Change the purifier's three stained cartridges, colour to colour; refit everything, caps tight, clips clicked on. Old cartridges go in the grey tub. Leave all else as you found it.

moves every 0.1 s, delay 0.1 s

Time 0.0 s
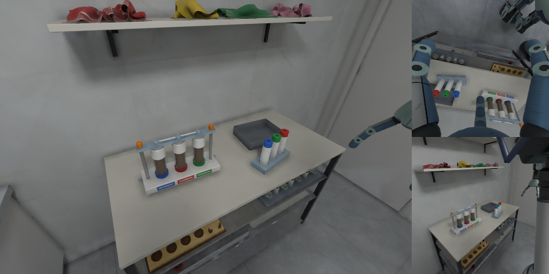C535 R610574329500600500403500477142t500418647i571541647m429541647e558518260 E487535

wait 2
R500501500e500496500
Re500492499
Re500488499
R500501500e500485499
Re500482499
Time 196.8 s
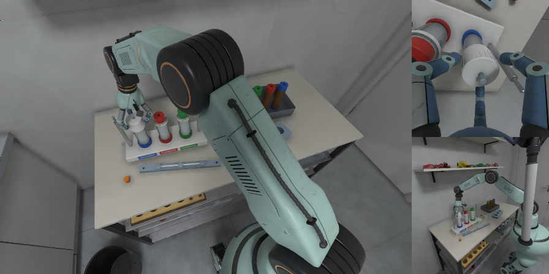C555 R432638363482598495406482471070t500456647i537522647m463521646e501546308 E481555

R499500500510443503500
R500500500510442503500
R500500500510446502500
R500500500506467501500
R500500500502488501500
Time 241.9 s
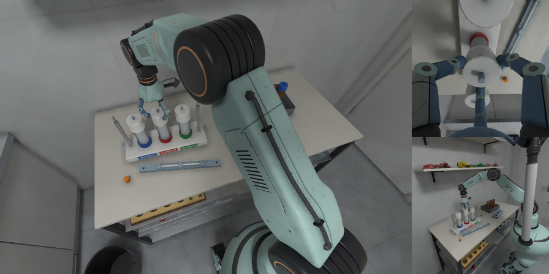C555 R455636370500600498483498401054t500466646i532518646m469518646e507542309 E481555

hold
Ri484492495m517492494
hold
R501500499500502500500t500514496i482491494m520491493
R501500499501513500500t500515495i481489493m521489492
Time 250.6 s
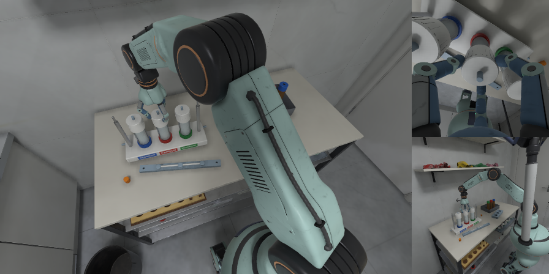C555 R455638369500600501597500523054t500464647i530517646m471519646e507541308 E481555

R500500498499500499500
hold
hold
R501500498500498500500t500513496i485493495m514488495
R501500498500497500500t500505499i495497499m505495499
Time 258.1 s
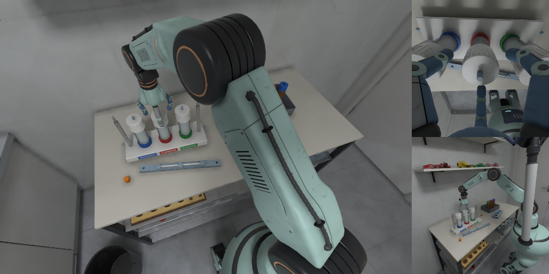C555 R455639369500600500598500479087t500445647i547526646m461523646e507541308 E481555

hold
hold
R500487500
R501476499500499500500
R504479495500495500500
R508487490500489500500
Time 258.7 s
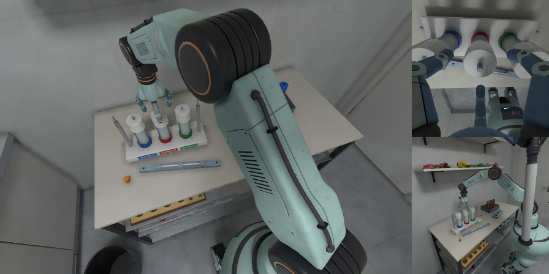C555 R456632368500600501598500482087t500445647i547527647m461523646e509538306 E481555

R516493482499476499500
R523496474499463499500
R525500471500456500500
R524505471500454500500
R521510474499453500500
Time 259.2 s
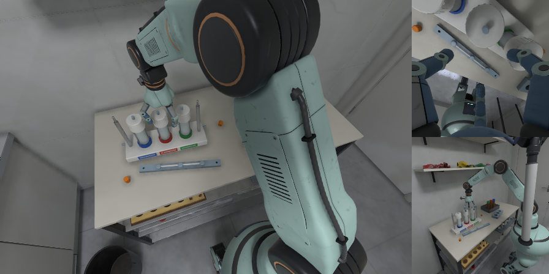C555 R467631355500600501588500548087t500445647i547527647m461523646e517527297 E481555

R517513478499453500500
R514516482500453499500
R511519485500453499500
R507521487499454500500
R505523489499454500500
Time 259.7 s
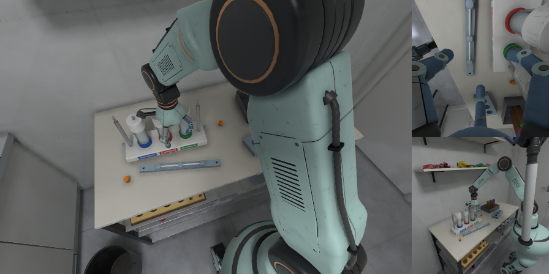C555 R475640345500600500518500598087t500445647i547527647m461523646e520524294 E481555

R503527491500453500500
R501530492500453500500
R499533492500453500500
R498535492500453500500
R497542492500454500500
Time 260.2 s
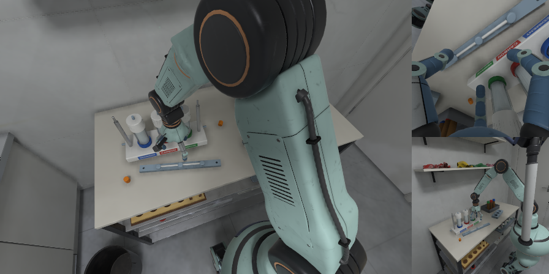C555 R475657340500600500434500575087t500445647i547527647m461523646e514529299 E481555

R497547492500458500500
R498542494500473500500
R499533496500489500500
R500518498
R500505499
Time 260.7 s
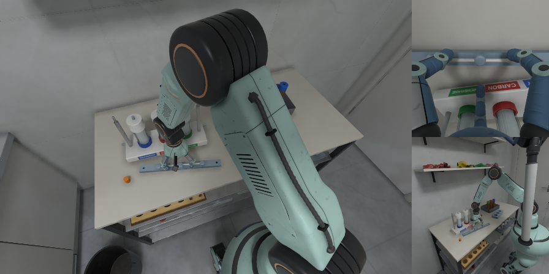C555 R474677337500600500409500541087t500445647i547527647m461523646e506540306 E481555

R500500500
hold
Rm507496500
hold
Rm506496500
Rm506496500
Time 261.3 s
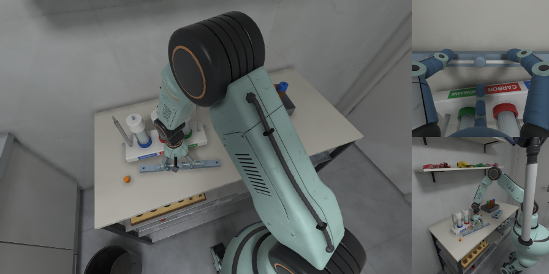C555 R474677338500600500409500541083t500445647i547527647m466520646e506540306 E481555

Rm505496500
hold
hold
hold
Rm501500500
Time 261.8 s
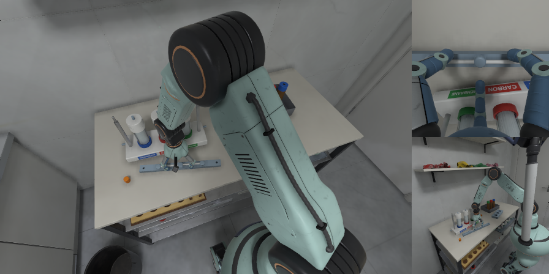C555 R474677338500600500409500541078t500445647i547527647m472516646e506540306 E481555

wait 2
R500510499
R500519499
R500521500
R500516500
R500508500
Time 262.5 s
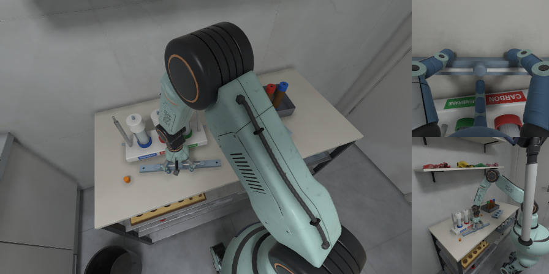C555 R474685337500600500409500542078t500445647i547527647m472516646e503545309 E481555

hold
R500500500
hold
Rt500512500i492495500m504498501
Rt500513500i491495500
Rt500511500i491495500m504498501
Ri494497500m504498501
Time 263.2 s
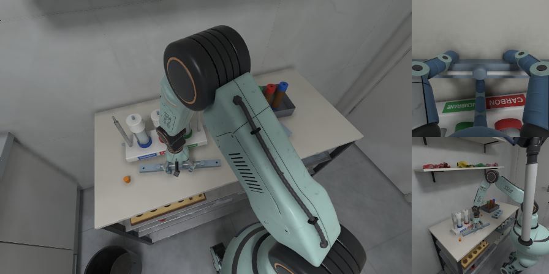C555 R474685337500600500409500541064t500456647i541523647m475514647e503546309 E481555

Rt500503500i496498500m504498501
Rm504498501
Rt500501500m505497500
hold
Rm504497500
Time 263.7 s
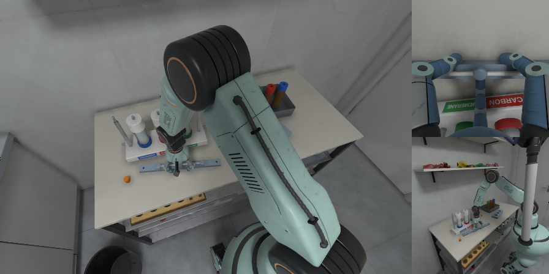C555 R474685337500600500409500541055t500459647i536521647m480512649e503545309 E481555

Rt500499500m504497500
Ri498499500m505496500
Ri498499499
Rt500500499i497499499m504497499
Rt500501499i496500499
Rt500502499i496501499
R500500500t500503500i496502500
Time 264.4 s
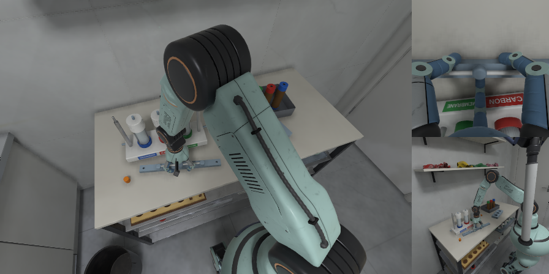C555 R474685337500600501409500541054t500458646i536520646m481510650e503545309 E481555

R500497500
R500492500
R500481501t500500501i501500501
R499471503t500499501i502499500
R496458507500498500500i502498500
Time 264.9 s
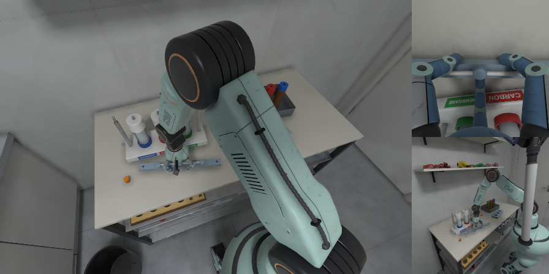C555 R474679338500600500409500541054t500459647i536521647m480511650e506540306 E481555

R494449511500497500500m504497499
R492446514500497500500t500501499i499500499
R491448515500496500500i499501500
R490448516500495499500i499501500m501499500
R488448518499495499500
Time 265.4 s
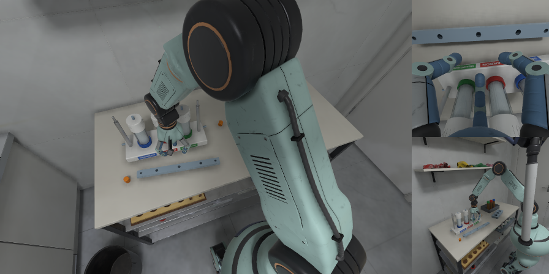C555 R470651344500600501407500536051t500459646i536520646m484508649e514528298 E481555

R485451522499495500500
R483454527500495500500
R480461534500495500500
R478471538500496500500
R480483536500497500500
